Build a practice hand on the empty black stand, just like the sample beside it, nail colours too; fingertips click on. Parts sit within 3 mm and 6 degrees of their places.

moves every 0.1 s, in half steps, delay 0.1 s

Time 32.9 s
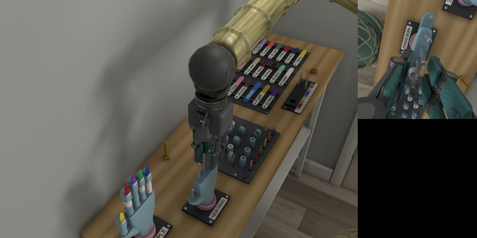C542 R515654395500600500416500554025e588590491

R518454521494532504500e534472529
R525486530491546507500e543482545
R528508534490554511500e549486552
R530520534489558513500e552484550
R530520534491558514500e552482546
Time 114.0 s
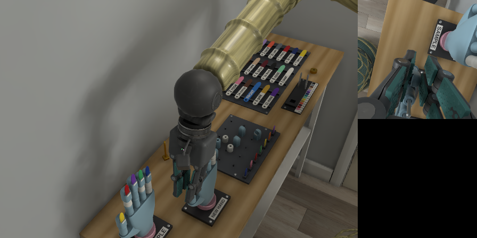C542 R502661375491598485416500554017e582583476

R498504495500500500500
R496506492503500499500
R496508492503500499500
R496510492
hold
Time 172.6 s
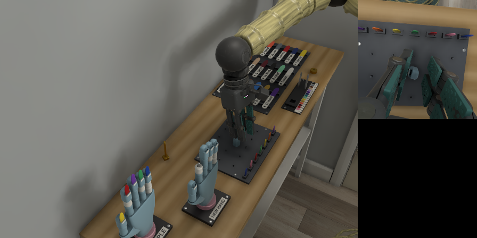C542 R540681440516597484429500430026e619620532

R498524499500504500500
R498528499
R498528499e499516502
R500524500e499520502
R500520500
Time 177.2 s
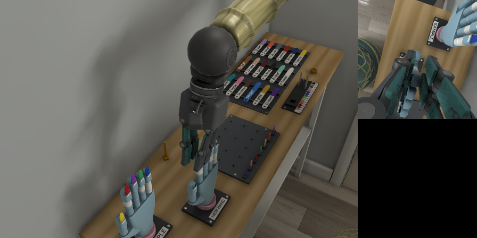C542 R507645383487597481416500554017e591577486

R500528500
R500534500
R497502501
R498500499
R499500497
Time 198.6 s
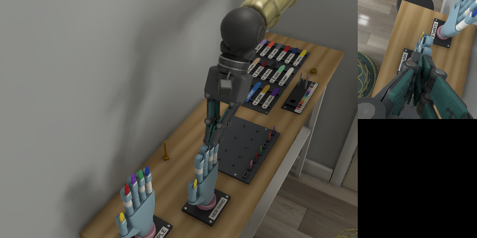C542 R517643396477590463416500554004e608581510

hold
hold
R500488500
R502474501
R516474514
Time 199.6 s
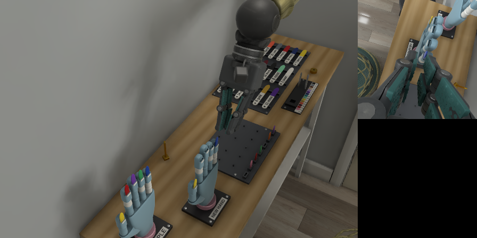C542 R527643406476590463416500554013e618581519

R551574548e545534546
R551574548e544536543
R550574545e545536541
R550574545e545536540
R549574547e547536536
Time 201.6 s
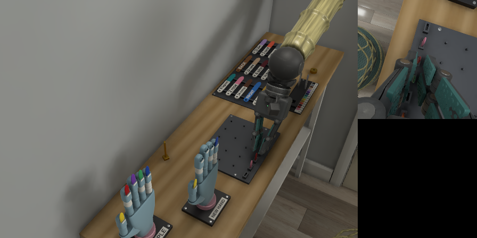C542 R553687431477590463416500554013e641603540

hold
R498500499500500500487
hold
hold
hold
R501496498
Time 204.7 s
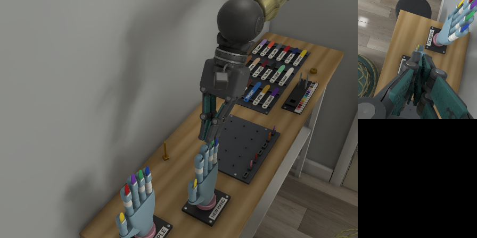C542 R515636392476590463416500554002e606577505

R500510500
R500510500
R500510500
R500512500
R500512500
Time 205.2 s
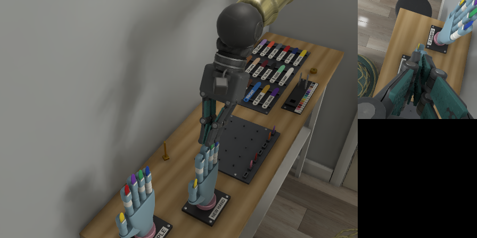C542 R515639392476590463416500554002e605578505

R500512500
R500508500
R500500500
hold
hold
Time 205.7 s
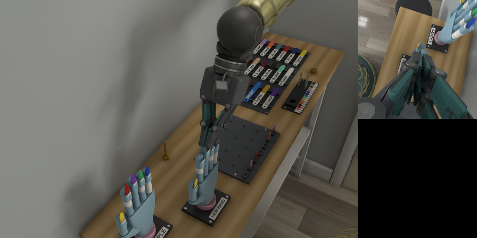C542 R515641392476590463416500554002e605578505

hold
hold
hold
R500500500500500500510
R500500500500500500507
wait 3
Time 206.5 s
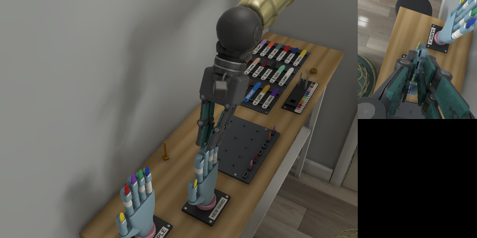C542 R515641392476590463416500554013e605578505

R501488498
R500474500
R516474514
R537490532e537498534
R554510551e549508552
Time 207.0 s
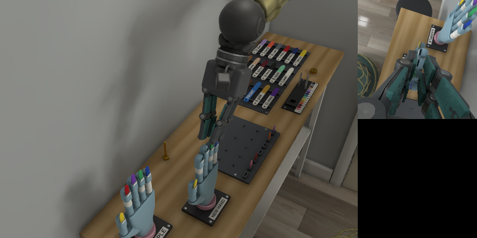C542 R517637394476590463416500554013e607576506

R564530559e558516559
R561550556e554522556
R555568549e544530550
R548578545e536534543
R545582541e535534540
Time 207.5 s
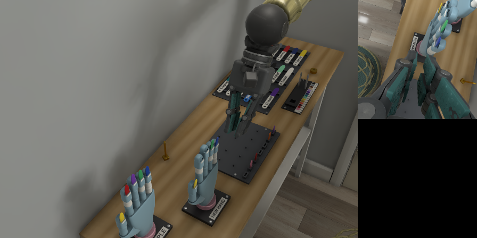C542 R532649408476590463416500555013e621581521

R543582539e531536537
R543582539e530536534
R543582539e531536532
R542582538e532538530
R535566532e525532524
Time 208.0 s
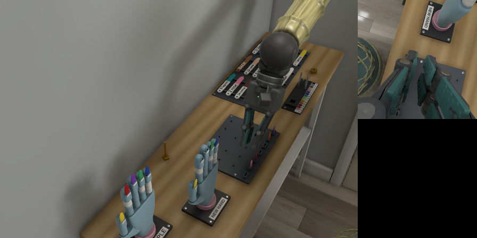C542 R544671419476590463416500554013e630591531

R525548524e519524517
R515526512
R505512504
hold
hold
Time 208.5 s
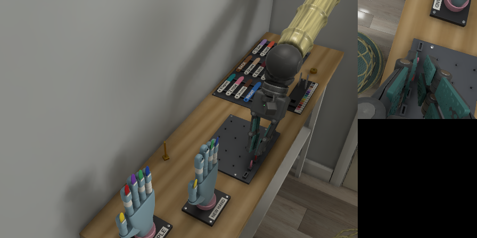C542 R549681424476590463416500554013e635596536

R498510499
R498524499
R498530499
R500526500
R502514501
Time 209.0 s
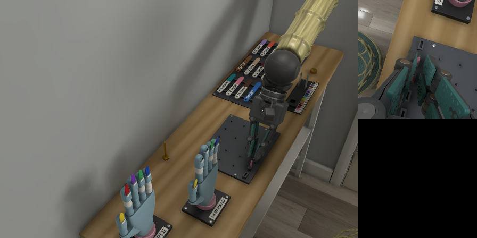C542 R548685424476590463416500554013e633597535

R500504500500498500500e499508502
Re499506502
hold
hold
hold
R500498500500500500487
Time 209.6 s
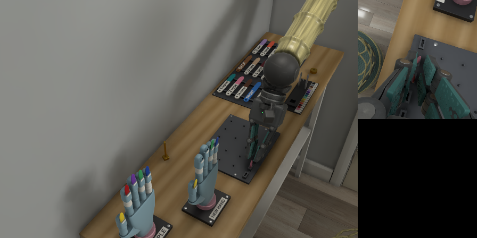C542 R548687424477590463416500554013e633599536

hold
hold
hold
hold
hold
R500486500
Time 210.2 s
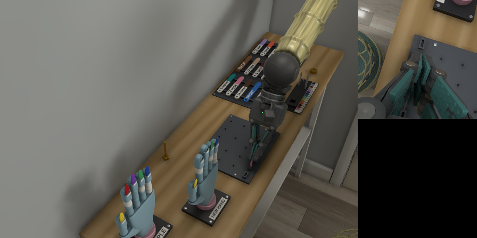C542 R548687424477590463416500554002e633599536

R500462500e511482500
R493440491e505474493
R478430477e489466483
R464422464e472462471
R458418457e465460466
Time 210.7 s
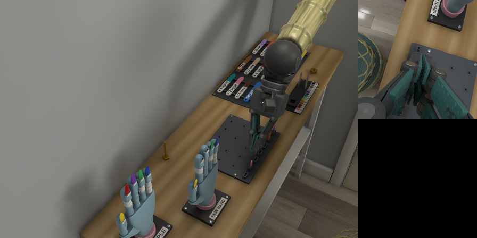C542 R546675422477590463416500554002e633593534

R457416455e464462464
R456414457e465462462
R456416457500502500500e465464460
R455416454e465464460
R454420452e461466454
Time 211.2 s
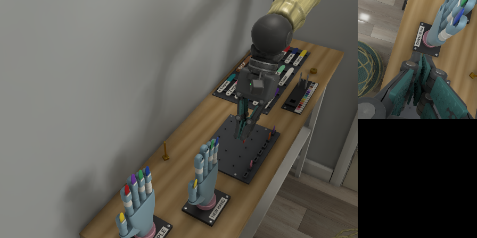C542 R535652410477590463416500554002e624582523

R450424450e458468451
R446432444e454472445
R441440441e449474439
R434458434e443484435
R431486431e435494432
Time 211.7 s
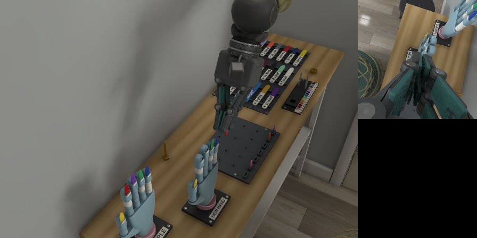C542 R521633396477590463416501554002e611574509

R441510441e444502442
R459522460e462510463
R481522481e480512484
hold
R500504500
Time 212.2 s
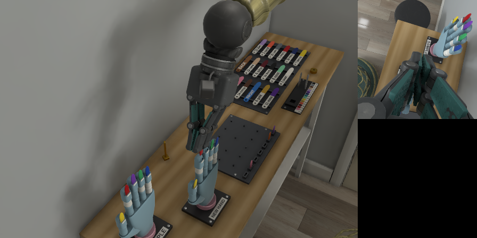C542 R508634382477590463416500554002e599575496

hold
hold
R502502501
R504506501
R504508499
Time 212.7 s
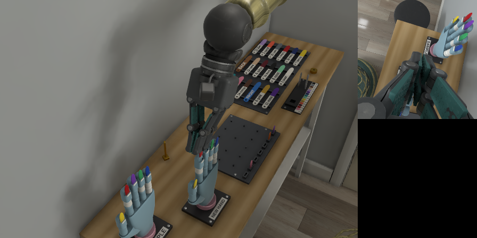C542 R508635382477590463416500554002e599575496

R502510501
R500510500
R500510500
R500512500
R500512500
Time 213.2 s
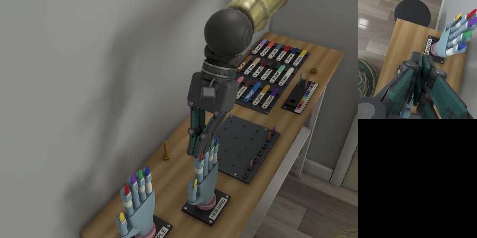C542 R508637382477590463416500554002e599576496

R500512500
R500510500
R500510500
R500510500
hold
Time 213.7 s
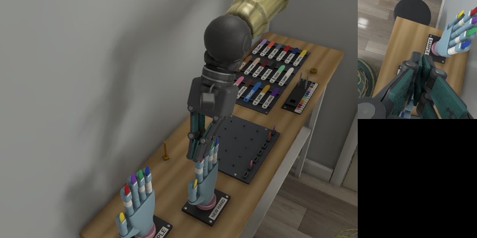C542 R508640383477590463416500554002e598576496

R500500500
hold
hold
hold
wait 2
R500500500500500500510
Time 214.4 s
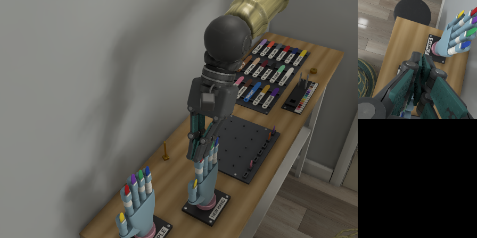C542 R508640383477590463416500554002e598576496

R500500500500500500507
hold
hold
R501492498
R500478500
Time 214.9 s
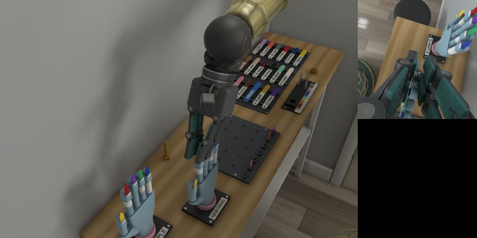C542 R508640383477590463416500554013e598576496

R510470512
R532472535e535490534
R550486556e551496554
R558506570e561504566
R561526573e562514569
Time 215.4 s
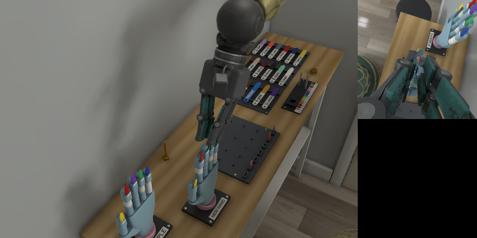C542 R516635391476590463416500555013e605574502

R562538571e563520567
R560546570e560524564
R557550567e559526559
R556552564e559528555
R556556564e560532553
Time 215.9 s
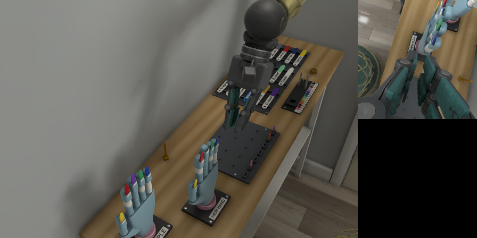C542 R532646411476590463416500555013e622579521

R556556564e562532552
R556556564e565534551
R556554563e566534547
R554554564e567534543
R556556564e572536543
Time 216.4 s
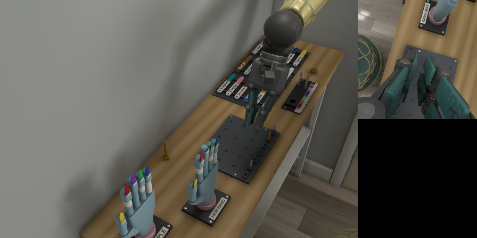C542 R547661428476590463416500554013e640588535

R556556564e573538539
R556554564e575538535
R554554562e574538531
R548550555e569536527
R536536543
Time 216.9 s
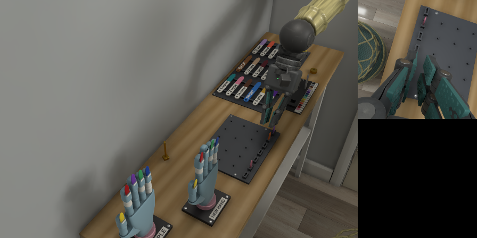C542 R562676446476590463416500554013e661599546

R522522527
R509510510
hold
hold
hold
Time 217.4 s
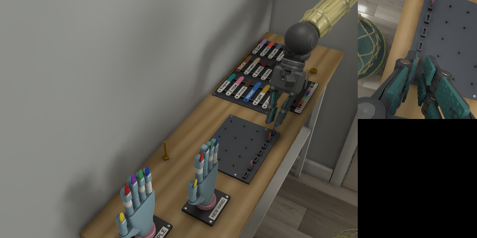C542 R566681451477590463416500554013e669603548

R498512499
R498526499
R498530499
R500524500e495518502
R501514498
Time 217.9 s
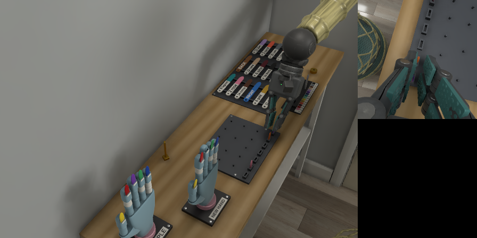C542 R565685451477590463416501554013e667604549

R501506498
hold
R500500500
R500500500500500500487
hold
hold
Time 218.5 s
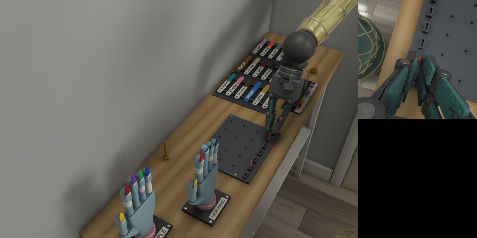C542 R565687451477590463416501554009e667606549

hold
R500496500
R500474500
R497450497
R479438476e479466488
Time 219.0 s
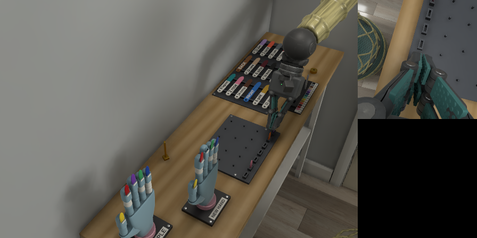C542 R565683451477590463416501554002e667605549

R459436454e444464478
R446438438e425458471
R441438432e419456465
R440438430e422458464
R438438431499500502500e422460457
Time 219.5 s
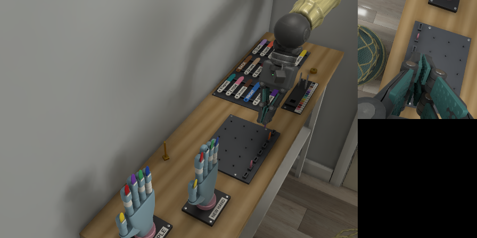C542 R554666437477590463416501554002e653594542

R439438432e425460454
R440436430e428462453
R440436430e431462450
R440438430e432464446
R439438432e437468445
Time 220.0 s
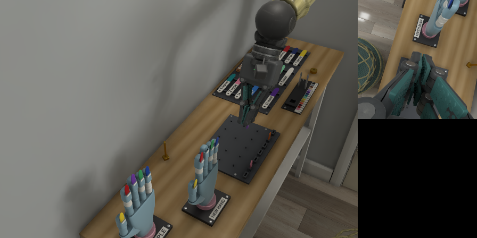C542 R537649418477590464416500554002e633582529

R441438432e438468442
R439440432e441470441
R438442429e440472436
R437454427e437478433
R437470427e437486433
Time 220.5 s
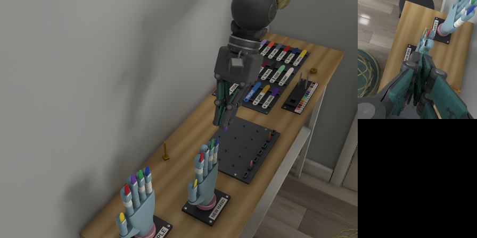C542 R521633399477590463416501554002e615574512

R447490441e447496445
R465506460e465502462
R483508481e485502484
Re497500497
hold
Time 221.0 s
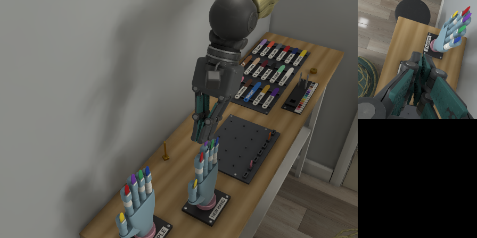C542 R511632387477590463416500554002e603572499

hold
hold
R504504499
R506508500
R506508500
R502510501
